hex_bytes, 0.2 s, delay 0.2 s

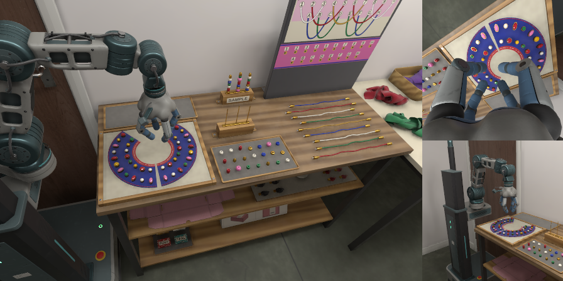R -121 615 583, 1 100 0, -54 1 84, 39, tips 0 -29 158, 29 0 158, 0 29 157, -29 0 157. Base. Camera 787, 5 74 67, 100 -7 0

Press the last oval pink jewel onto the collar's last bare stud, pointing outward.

88483F7C5800800800C16800800800800800800800800800800800800800800800
